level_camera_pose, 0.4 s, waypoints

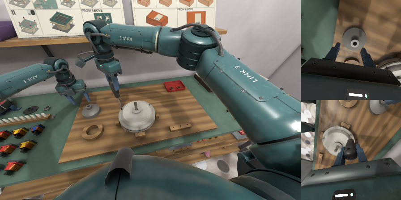R -167 277 376, 0 100 0, -76 0 65, 32. L -388 397 399, 0 100 1, 95 0 30, 64. Base. Camera 517, 0 70 71, 100 0 0
R458569344500600500424500565032 L403599350500600501595500530064 B500500500

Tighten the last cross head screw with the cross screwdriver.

R458564344500600500411500545022
